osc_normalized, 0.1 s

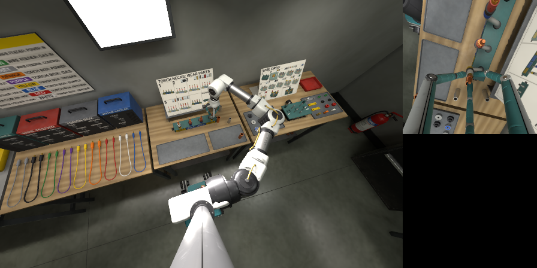R 556 -270 171, 0 0 -100, 97 -25 0, 21, tips 0 -17 199, 14 9 199, -14 8 199. Base. Camera 49 -27 1073, 38 -12 -92, -30 -95 0

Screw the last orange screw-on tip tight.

[0.000, -0.001, 0.003, 0.001, 0.000, 0.038, 0.86, 0.000, 0.000, 0.000, 0.000, 0.000, 0.000, 0.000, 0.000, 0.000, 0.000, 0.000, 0.000]
